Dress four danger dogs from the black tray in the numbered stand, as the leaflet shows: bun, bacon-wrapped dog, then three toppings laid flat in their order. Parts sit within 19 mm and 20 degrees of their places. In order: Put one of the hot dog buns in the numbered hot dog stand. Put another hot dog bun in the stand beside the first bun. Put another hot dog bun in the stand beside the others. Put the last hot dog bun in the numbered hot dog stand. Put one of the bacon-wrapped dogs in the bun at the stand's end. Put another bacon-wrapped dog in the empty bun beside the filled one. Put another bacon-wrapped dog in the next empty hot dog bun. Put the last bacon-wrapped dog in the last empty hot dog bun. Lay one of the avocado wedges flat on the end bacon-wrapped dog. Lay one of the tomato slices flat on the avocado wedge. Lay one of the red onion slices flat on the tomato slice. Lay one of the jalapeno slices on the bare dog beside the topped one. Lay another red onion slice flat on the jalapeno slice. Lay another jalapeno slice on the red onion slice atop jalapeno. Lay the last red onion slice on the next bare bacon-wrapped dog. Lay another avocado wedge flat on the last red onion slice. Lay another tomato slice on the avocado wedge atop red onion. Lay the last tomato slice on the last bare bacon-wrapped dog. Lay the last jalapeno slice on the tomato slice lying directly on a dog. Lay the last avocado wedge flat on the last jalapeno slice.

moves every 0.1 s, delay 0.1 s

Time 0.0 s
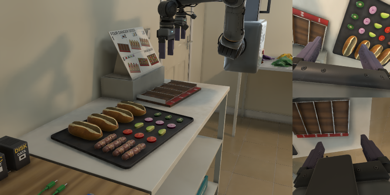C518 R555549692500600500545500589094e633468720 L525557584500600500455500411094e589484543

hold
R500498500 L500498500
R500494500e500494500 L500494500e500494500
R500489500e500488500 L500489500e500488500
R500484500e499483501 L500484500e499483499
R500479500e500480500 L500479500e500480500
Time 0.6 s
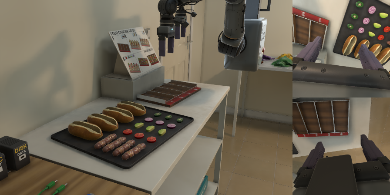C518 R555546692500600500545500589094e634465720 L525553584500600500455500411094e589482543

R500474500e502478498 L500474500e501477502
R500476500e501479498 L500475500e501477502
R500477500e501479499 L500478500e500478501
R500479500e500479500 L500479500e500479500
R500479500e500479500 L500479500e500479500
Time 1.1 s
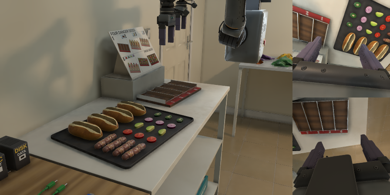C518 R555532692500600500545500589094e634454719 L525540584500600500455500411094e590470544

R500479500e500480500 L500479500e500479500
R500480500e499480500 L500481500e500480500
R500481500e499480500 L500481500e500480500
R500480500e500480500 L500480500e500480500
R500481500e500480500 L500481500e499481499
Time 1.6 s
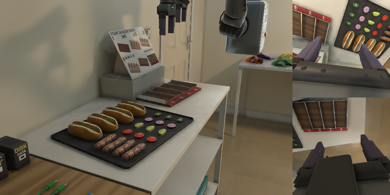C518 R555521692500600500545500589094e634442719 L525528584500600500455500411094e590458544

R500481500e499480500 L500481500e499481499
R500479500e500480500 L500479500e500479500
R500479500e500480500 L500479500e500479501
R500480500e500480500 L500480500e500480500
R500481500e500480500 L500481500e500480500
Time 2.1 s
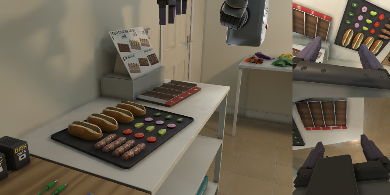C518 R555509692500600500545500589094e634429719 L525516584500600500455500411094e590445544

R500481500e500480500 L500481500e500480500
R500482500e499480501 L500482500e499481499
R500487500e497482502 L500487500e498484497
R500493500e498489502 L500493500e498491497
Le500497499
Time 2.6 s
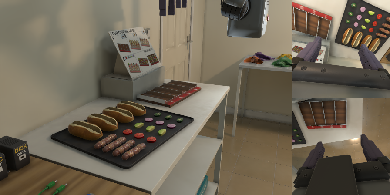C518 R555501692500600500545500589094e633419720 L525508584500600500455500411094e589436543

hold
hold
hold
B499501498
B496504491
B490509480
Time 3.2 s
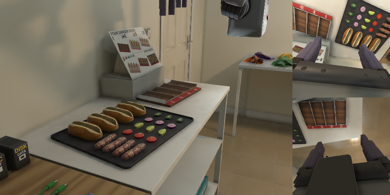C518 R555501692500600500545500589094e634419719 L525508584500600500455500411094e588436543

B485515469
B480520459
B476525450
B473529442
B470533434
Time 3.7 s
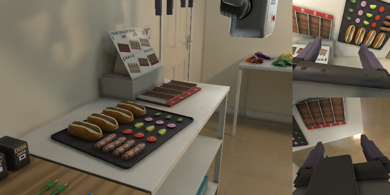C518 R566501691500600500558500581094e651419704 L521508588500600500442500418094e576436537

B468535429
B466537425
B465538423
B464539422
B465538423
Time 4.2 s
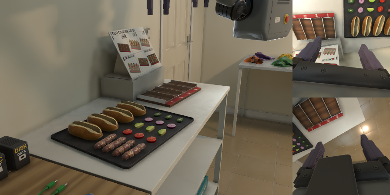C518 R587501683500600500578500562094e672419672 L514508598500600500422500438094e552436534

B466537426
B468535430
B470532435
B473528442
B477524450
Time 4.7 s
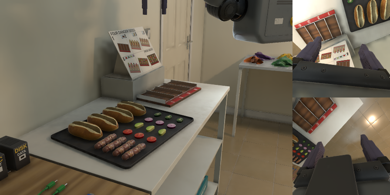C518 R602501672500600500591500541094e681419645 L511508607500600500409500459094e535436535

B481520459
B485515469
B490510480
B496504491
hold
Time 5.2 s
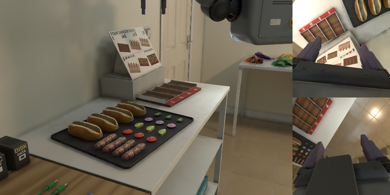C518 R610501664500600500596500527094e684419625 L510508613500600500404500473094e523436539

hold
hold
hold
hold
R510500503500504500500 L495513496500510500495
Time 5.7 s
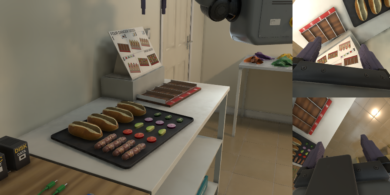C518 R610501665500600500596500527094e684419625 L510508613500600500404500473094e523436539

R519500505500507500500 L490528492500522500500
R523500506500508500500 L487539489500529500500
R522500507500509500500 L484545487500532500500
R521500506500509500500e517501504 L483548486500534501500
R521500506500508500500e518503508 L483549486500535501500
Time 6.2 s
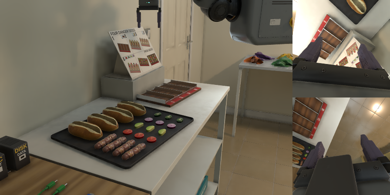C518 R621501668500600500599500512094e693419626 L503530607500600500403500526089e516445535

R521500506500508500500e518504510 L483549486500534500500
R521500506500508499500e517505510 L482549486500534500500
R520500505500508499500e516505510 L482549486501534501500
R519500505500508500500e516506510 L483549486501534501500
R518500506500507500500e516506510 L482549485500534501500
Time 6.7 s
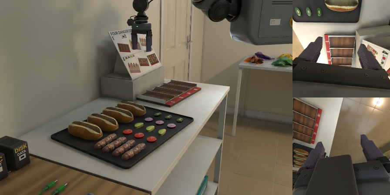C518 R632501671500600500600500497094e703422632 L493557600501600500439500579089e509454534

R518500505500507500500e515507510 L482549485500535501500
R517500505500506499500e514507510 L482549486500535501500
R516500505500506499500e512508509 L482549485500534501500
R514499504500506500500e511505505 L481549486500534501500
R514500504500506500500 L482549486500534500500
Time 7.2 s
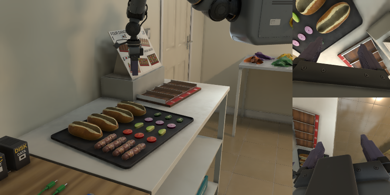C518 R641501673500600500599500485094e711426636 L484584592500600500501500600089e501464540

R514500504500505500500 L483547486500534500500
R512500503500504500500 L484543487501534501500
R511500503500504500500 L487534490501531501500
R509500503500504499500 L491524493500525501500
R505500502 L495512496500514501500
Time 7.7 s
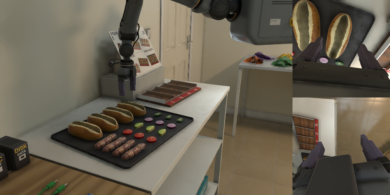C518 R648501675500600500597500476094e715427636 L476605586500600500556500583089e495476544

R501500500500501500500 L498504499500505500500
L499500500
R500500500
L501501499
L506510496
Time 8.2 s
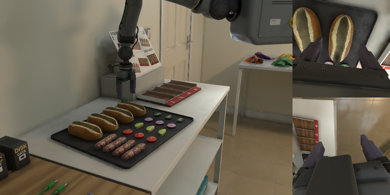C518 R648501675500600500597500475094e716427636 L476606585500600500560500580089e495476545

L512520493500499500500
L514529491500498500500
L512533492501498500497
L507530495
L502523498500500501500
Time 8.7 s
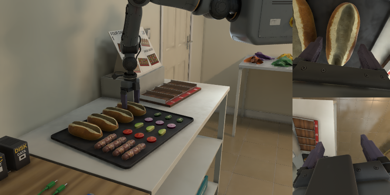C518 R648501675500600500597500475094e716427636 L481620581500600500558500581089e493484545

L500512500500500501496
L500504500500500500497
L499500500
L500500500500500500497
hold
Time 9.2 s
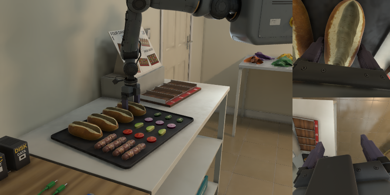C518 R648501675500600500597500475094e716427636 L481624581500600500558500581081e492490545

L500499500500500500497
hold
hold
L500500501500500500497
hold
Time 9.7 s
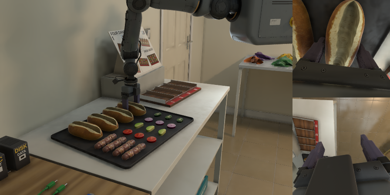C518 R648501675500600500597500475094e716427636 L481624581500600500558500581077e492490545

L500499500
L500492500500500500497
L500482500
L502469503
L506461507500500500497
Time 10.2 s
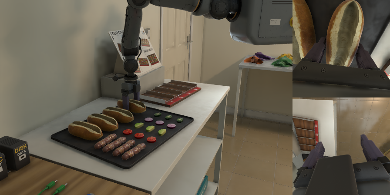C518 R648501675500600500597500475094e716427636 L482619582500600500558500581074e493486545

L518467519
L530479530
L536490537499500500497
L536497540
L536500541
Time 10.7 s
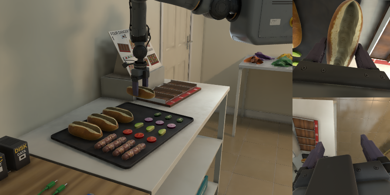C518 R648501675500600500597500475094e716427636 L497606598499600500558501581070e493484545

L536501542500499499500
L535500542500499500497
L533500541500499500496
L527500536500500500508e506558526
L522500530500500500508e503529531
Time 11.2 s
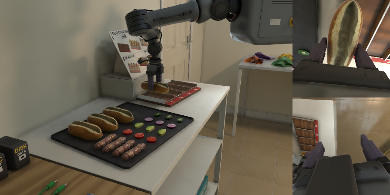C518 R649501675500600500597500475094e716427636 L515606620500600500557500582068e493520553

L519500527e500510533
L520500527e500502536
L522500530e501500540
L523500534e503499543
L525499539e507499549
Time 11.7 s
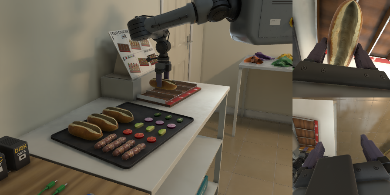C518 R648501675500600500597500475094e716427636 L527606636500600500557500582068e494523574

L527499544e511499553
L529499546e515498554
L529499546e518493553
L528500548e521487553
L527500549e525482553
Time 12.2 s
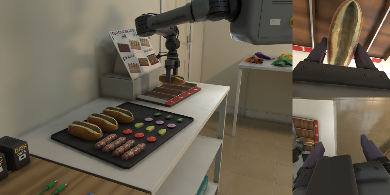C518 R648501675500600500597500475094e716427636 L542606661500600500557500582067e503520604

L525499548500499500500e529480551
L524499548e533478548
L522503546e536486543
L520507543e535496533
L514513529
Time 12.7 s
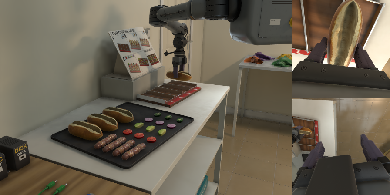C518 R648501676500600500597500475094e716427636 L555608687500600499556501583067e521512628

L507517515
L502514504
hold
hold
hold
hold
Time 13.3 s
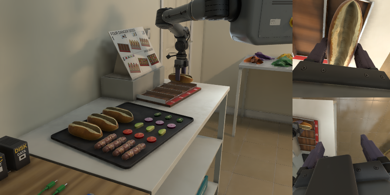C518 R648501675500600500597500475094e716427636 L557613691500600500556500583067e526515631

L499508500500499500500
L499515499
L500517499
L500513500501500500517
L500508500
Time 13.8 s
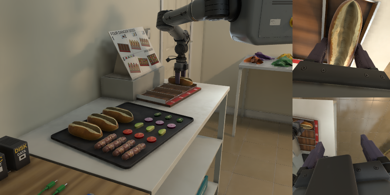C518 R648501675500600500597500475094e716427636 L557619690500600500555500583067e527518631

L500503500500500500500
hold
L499499500
hold
hold
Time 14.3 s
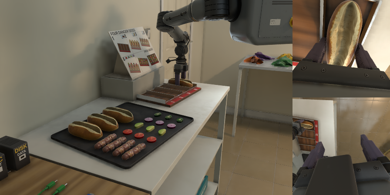C518 R649501675500600500597500475094e716427636 L557620691500600500557500582072e528519631

hold
hold
hold
hold
hold
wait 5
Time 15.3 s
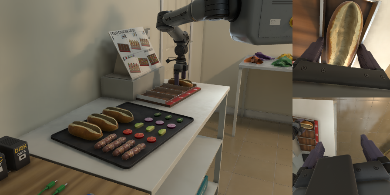C518 R648501675500600500597500475094e716427636 L556620690500600500556500583084e527518631

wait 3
L502501500
hold
hold
L501486500
L499473497500500499505
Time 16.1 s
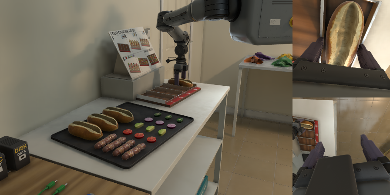C518 R649501675500600500597500475094e716427636 L557618690500600500556500583084e527517631

L487469486
L477475471
L471486461
L468495458500501500500
L467500456e467493460
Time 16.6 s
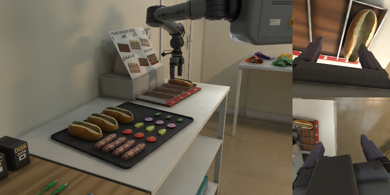C518 R648501676500600500597500475094e716427636 L545607675500600501556499583090e509511616

L467500456
L467499457499501500500
L467500456
L467500457
L467500457
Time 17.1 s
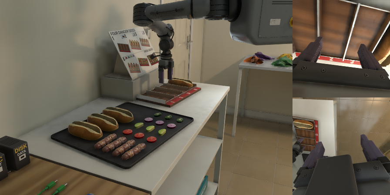C518 R648501675500600500597500475094e716427636 L527607651500600500557500582090e495508592

L467500457500501500500
L467500457
L467500457
L467500456500501500500
L467500456
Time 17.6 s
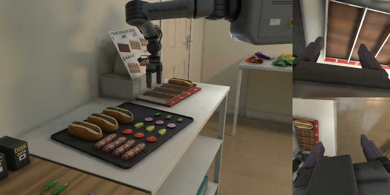C518 R648501675500600500597500475094e716427636 L508607627500600500558500581090e490505564

L467500457
L468500457
L467500457500501500500
L467499457
L467499457e511495463
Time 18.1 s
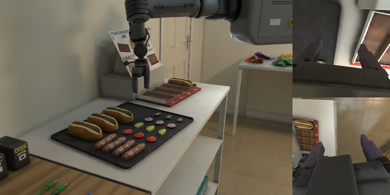C518 R648501675500600500597500475094e716427636 L490606603500600500559500580090e493501539

Re499501498 L467500457e512497466
L468500457500501500500e511496470
L467499457e512494474
L467500457e511494478
L469500458e510496482
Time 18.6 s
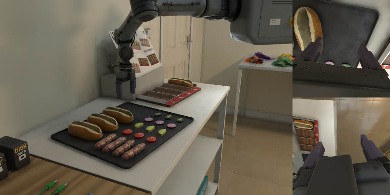C518 R648501675500600500597500475094e716427636 L474606582500600501560499580090e499499525

L471500462499501500500
L476500470
L483499479
L492500488
hold
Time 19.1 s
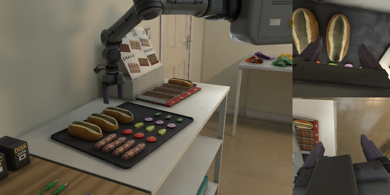C518 R648501675500600500597500475094e716427636 L461606565501600500561500579090e502496519

hold
hold
L505510495500498501500
L511521490501496501500
L513529489501495500500e501506497
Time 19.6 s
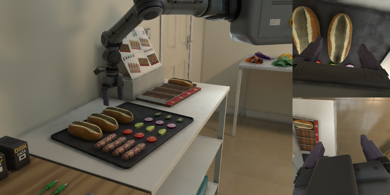C518 R648501675500600500597500475094e716427636 L463611563500600500559500581090e503496518

L511532490500495500497
L506529495500497501496
L502523498
L500512500
hold
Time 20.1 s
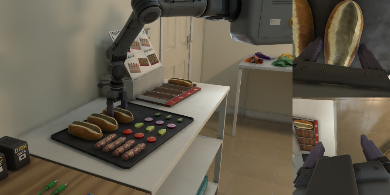C518 R648501676500600500597500475094e716427636 L466624560499600500555500584086e500499522

L500500499500500500497
hold
L500500500500500500497
hold
L500500500500500500497
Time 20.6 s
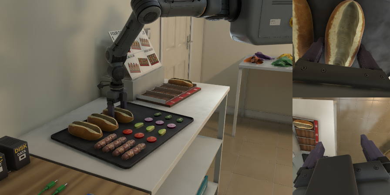C518 R648501675500600500597500475094e716427636 L466624560499600500555500584080e501499522

hold
hold
L500500500500500500497
L500498500
L500491500500500499500
L500482500500500499497
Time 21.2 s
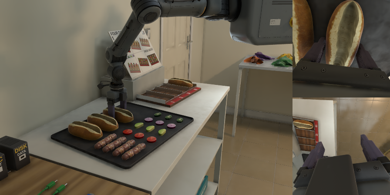C518 R648501675500600500597500475094e716427636 L466623560500600500555500584076e501499521

L503470503
L508462508e512493482
L518467520500500500497e509497487
L529479532e501501500
L536491539e494504510
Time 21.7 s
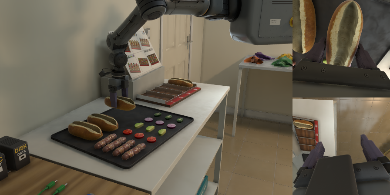C518 R648501675500600500597500475094e716427636 L472607566500600500555500584072e505496515

L537498541500500499497e489505517
L537500542e486507523
L536500542e485507527
L535500542e484507532
L534500543500501500497e483507537
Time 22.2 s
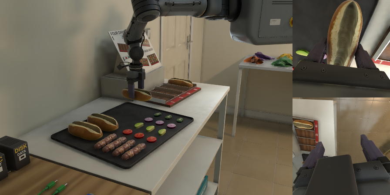C518 R648501675500600500597500475094e716427636 L490606586500600500555500584070e500499524

L533499544500501500496
L533499545500500499508
L532500545500500500508
L531500545500500500500
L531500546
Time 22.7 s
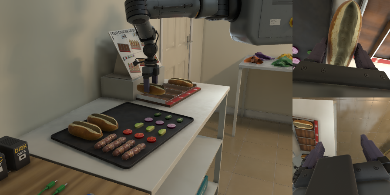C518 R648501675500600500597500475094e715427635 L508606610500600500555500583067e491503548

L530500546e498504557
L529500547
L527499548
L527500547
L527500548
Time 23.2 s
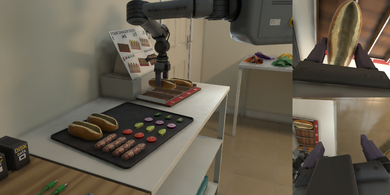C518 R648501675500600500597500475094e715427636 L525606636501600500555500583067e492506579

L526499549
L525500549
L522503547
L520508542
L513514528501501500500
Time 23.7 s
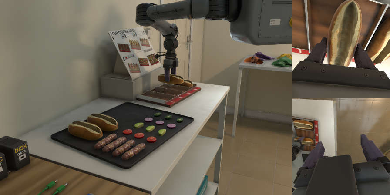C518 R648501675500600500597500475094e715427636 L539607662501600500555500583067e502509606

L506517513e512506516
L501512503
hold
hold
L500500500
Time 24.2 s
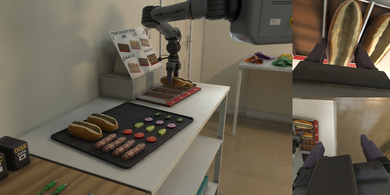C518 R648501675500600500597500475094e716426636 L543613670501600500556499583067e508512614

L500501501
L500507501499500501500
L499514500
L500516500
L499514500500500500517
